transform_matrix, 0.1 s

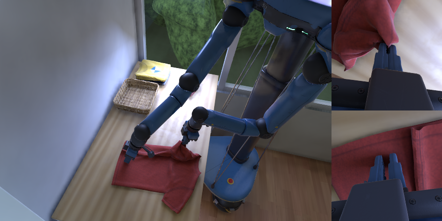R 728 -107 20, 36 -13 -92, -68 -71 -17, 11. L 432 -28 57, 18 -11 -98, -34 -94 5, 4. Base. Camera 883 456 1036, -37 -55 -75, -85 52 3
right matrix: 0.639 -0.680 0.359 0.728 -0.689 -0.714 -0.126 -0.107 0.342 -0.167 -0.925 0.020; gripper: 0.011
left matrix: 0.923 -0.342 0.177 0.432 -0.326 -0.939 -0.115 -0.028 0.205 0.048 -0.978 0.057; gripper: 0.004
base: 0.000 0.000 0.000

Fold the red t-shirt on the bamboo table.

right matrix: 0.639 -0.681 0.357 0.727 -0.690 -0.713 -0.125 -0.108 0.339 -0.166 -0.926 0.018; gripper: 0.012
left matrix: 0.925 -0.313 0.216 0.422 -0.273 -0.942 -0.195 -0.039 0.264 0.122 -0.957 0.077; gripper: 0.001
